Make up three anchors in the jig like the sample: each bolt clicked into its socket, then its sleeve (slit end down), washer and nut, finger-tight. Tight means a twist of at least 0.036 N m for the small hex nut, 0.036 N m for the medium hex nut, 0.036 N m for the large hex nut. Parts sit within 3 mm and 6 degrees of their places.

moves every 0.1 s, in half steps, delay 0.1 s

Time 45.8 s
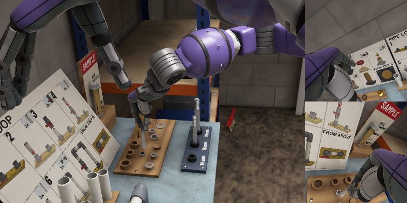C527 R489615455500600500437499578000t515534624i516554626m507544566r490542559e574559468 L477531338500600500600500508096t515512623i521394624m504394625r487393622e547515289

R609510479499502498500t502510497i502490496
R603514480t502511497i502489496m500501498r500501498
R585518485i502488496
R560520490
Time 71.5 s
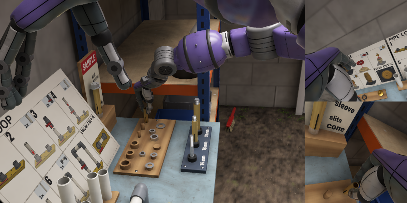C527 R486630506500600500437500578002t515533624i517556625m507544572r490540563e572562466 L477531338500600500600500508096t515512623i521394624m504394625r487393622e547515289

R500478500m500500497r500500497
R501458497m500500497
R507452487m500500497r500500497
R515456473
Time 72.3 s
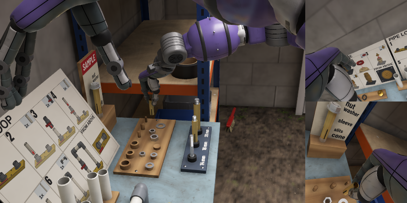C527 R493616493500600501437499578002t515533624i516556625m507544565r490541557e583556472 L477531338500600500600500508096t515512623i521394624m504394625r487393622e547515289

R555474404
R556476403
R556478403t502511497m500500499r500501499
R557480400
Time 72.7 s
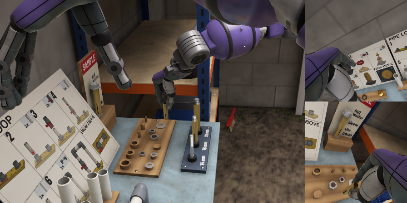C527 R505610474499600501437499578003t515533624i516556625m507545563r490542556e593552474 L477531338500600500600500508096t515512623i521394624m504394625r487393622e547515289

R556484403
R556488406
R543496424
R532502442
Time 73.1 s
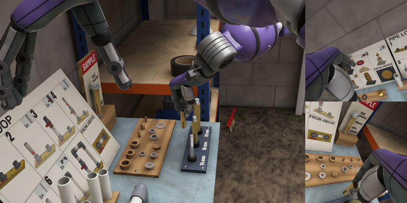C527 R516607454499600501437499578003t515533624i516556625m507545563r490543555e597551475 L477531338500600500600500508096t515512623i521394624m504394625r487393622e547515289

R517504468
hold
R502502499
hold
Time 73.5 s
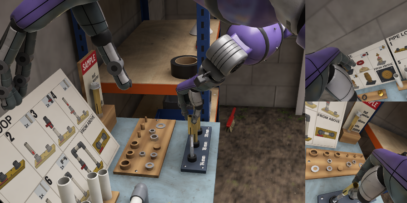C527 R519608449500600500438500578003t516533624i516556625m507545563r490543555e596551475 L477531338500600500600500508096t515512623i521394624m504394625r487393622e547515289

hold
R502502499
R501504497
R501508497
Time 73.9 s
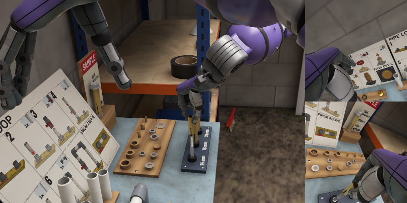C527 R520608449500600500437500578003t516533624i516556625m507545563r490543555e596551475 L477531338500600500600500508096t515512623i521394624m504394625r487393622e547515289

R502510499
R500510500
R500510500
hold
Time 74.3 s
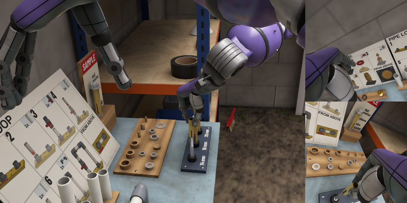C527 R520610448500600500437500578003t516533624i516556625m507545563r490543555e595551475 L477531338500600500600500508096t515512623i521394624m504394625r487393622e547515289

R500502500
hold
hold
R501520502
R501540502
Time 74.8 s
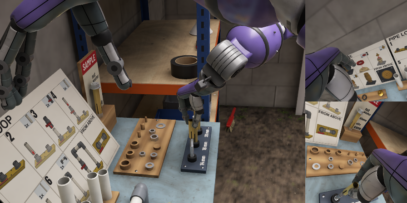C527 R520611448500600500437500578003t516533624i516556625m507545563r490543555e595552475 L477531338500600500600500508096t515512623i521394624m504394625r487393622e547515289

R501554502
R499556503
R501552502
R500540500
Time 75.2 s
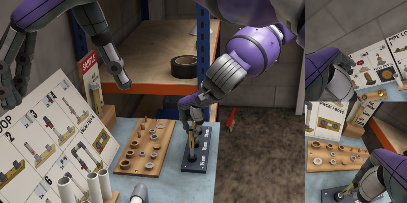C527 R520620449500600500437500578003t516533624i516556625m507545563r490543555e594553475 L477531338500600500600500508096t515512623i521394624m504394625r487393622e547515289

R500522500
hold
hold
hold
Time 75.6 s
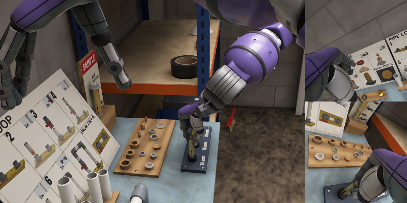C527 R520626449500600500437500578003t516533624i516556625m507545563r490543555e593555474 L477531338500600500600500508096t515512623i521394624m504394625r487393622e547515289

hold
hold
hold
R499498498
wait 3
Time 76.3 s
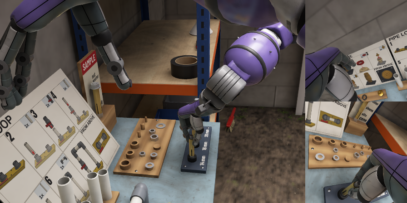C527 R520625449500600500437500578003t516533624i516556625m507545563r490543555e593555474 L477531338500600500600500508096t515512623i521394624m504394625r487393622e547515289

Rt501510497i501493498
Rt500498501i499507502m500500502r500500501
Rt500483503i499523503m499499505r500499503
Rt499465502i498540500m499499508r500497506
Rt500462499i499536498m500499505r500498508
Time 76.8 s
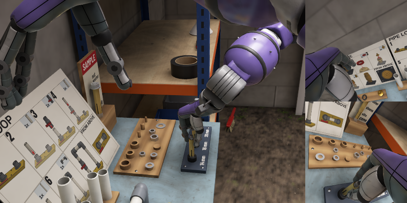C527 R520625449500600500437500578019t515524626i515571628m506544566r490542557e592555474 L477531338500600500600500508096t515512623i521394624m504394625r487393622e547515289

Rt500474497i501525496m500500502r500498507
Rt500485497i501512497m500500505r500500505
Rt500493498
hold
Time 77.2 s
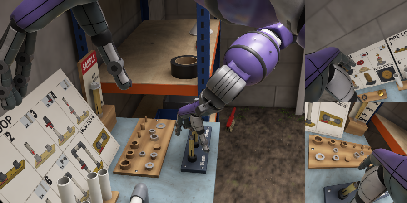C527 R520625449500600500437500578069t515490624i515604624m506543572r490540566e592555474 L477531338500600500600500508096t515512623i521394624m504394625r487393622e547515289

hold
R495480512t500508501i500495501
R489464526501502502500t500512501i500489501
R476466556t500512501i500488501
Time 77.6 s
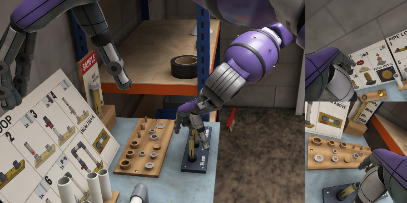C527 R519623450500600500438500578065t515493624i515602625m506543575r490540566e593554474 L477531338500600500600500508096t515512623i521394624m504394625r487393622e547515289

R465484581t500509498i500487495
R455504597500502500500t500510493i500487487
R454518603503504501500t501513484i501487483
R457528601t501511485i501491488
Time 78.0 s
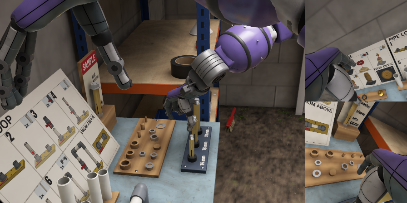C527 R512621467500600500439500579040t515508620i515582616m506543575r490540566e595552475 L478531338500600500600500508096t515512623i521394624m504394625r487393622e547515289

R457534601501502502500t500504491i501497494
R458538598501502502500t500502497i500501500
R458540594t499503499i500498499m500500499r500500499
R466536576504502503500t500501499i500499500r500500499
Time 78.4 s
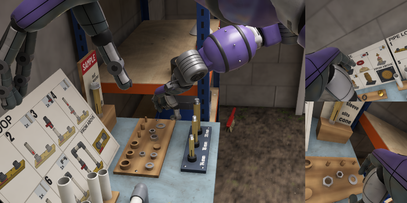C527 R503628488500600501440499580030t516515608i516578608m506543575r490540566e591555474 L478531338500600500600500508096t515512623i521394624m504394625r487393622e547515289

R475526555i500498499
R489516529t500502499i500497499m500500499r500500499
Rt500501499i500500501m500500501r500500501
Ri500501501m500500501r500500501
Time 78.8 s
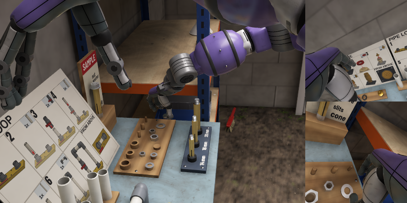C527 R499632497499600502441498581026t516518607i516574607m506543573r490540565e585559472 L477531338500600500600500508096t515512623i521394624m504394625r487393622e547515289

R500500500
R500502500
R500516500
R500530500500498500500
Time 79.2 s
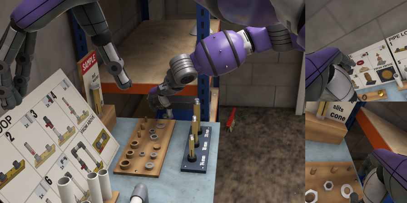C527 R499633497498600502441497581027t516518606i516576608m506543574r490540566e585559472 L477531338500600500600500508096t515512623i521394624m504394625r487393622e547515289

R500540500500496500500e488504495
R497542499500496500500t500502500i500497500e483508493
R497538499498496501500t501504500i501495500
R502534499500496500500t501504500i501495500
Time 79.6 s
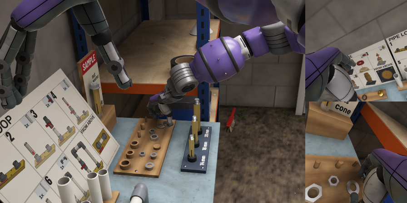C527 R498641497498600502439497579025t516519606i516574608m506543574r490540566e583561471 L477531338500600500600500508096t515512623i521394624m504394625r487393622e547515289

R501518502t501504500i501495500
Ri500495500
Ri500495500
Rt500503500i500495500
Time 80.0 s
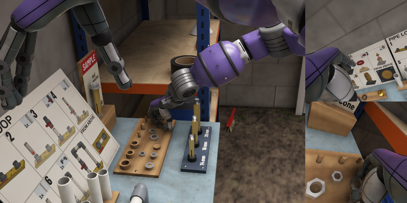C527 R498644497498600502438497578018t517523606i517568608m506543574r490540566e582562471 L478531338500600500600500508096t515512623i521394624m504394625r487393622e547515289

Rt500504500i500495500
Rt500500501i500499500
Rt500502499i500497498m500500499r500500499
Rt500503499i501496498m500500497r500500497
hold
Rt500504499i501495498m500500497r500500497
